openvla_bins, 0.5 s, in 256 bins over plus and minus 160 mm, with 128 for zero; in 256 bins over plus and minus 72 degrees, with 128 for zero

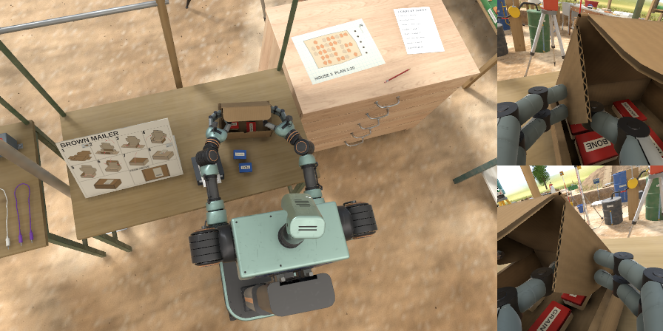R 84 -232 1654, -63 -68 38, 77 -48 42, 28, tips 0 -23 145, 12 22 146, -12 22 146. L -107 -216 1643, 25 -79 56, 97 24 -10, 1, tips 0 -2 143, 12 -20 146, -12 -19 146. Base. Camera 1601, 6 -32 -95

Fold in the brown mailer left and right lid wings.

128 132 131 130 128 128 55 128 128 128 128 128 129 128 128 128 128 132 133 131 128 129 0 128 125 126 128 131 127 128 131 126 128 128 128
